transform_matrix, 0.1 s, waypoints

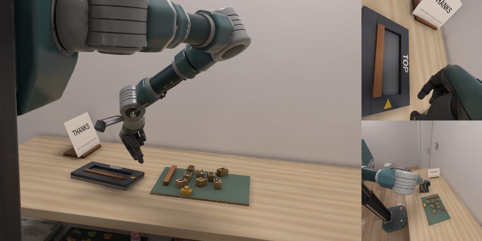R 560 -71 923, 18 -33 -93, 78 62 -8, 12, tips 15 28 124, 16 66 126, 7 43 74, -10 40 66, -21 39 60. Base. Camera -622 -398 1363, 95 16 -25, 18 -98 5
matrix: -0.604 0.778 0.176 0.560 0.707 0.624 -0.334 -0.071 -0.369 -0.077 -0.926 0.923; gripper: 0.012; thumb: 0.015 0.028 0.124; index: 0.016 0.066 0.126; middle: 0.007 0.043 0.074; ring: -0.010 0.040 0.066; little: -0.021 0.039 0.060
base: 0.000 0.000 0.000

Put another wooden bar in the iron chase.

matrix: -0.740 0.618 0.265 0.566 0.558 0.785 -0.271 -0.094 -0.376 -0.053 -0.925 0.924; gripper: 0.011; index: 0.015 0.065 0.126; middle: 0.006 0.043 0.074; ring: -0.010 0.040 0.065
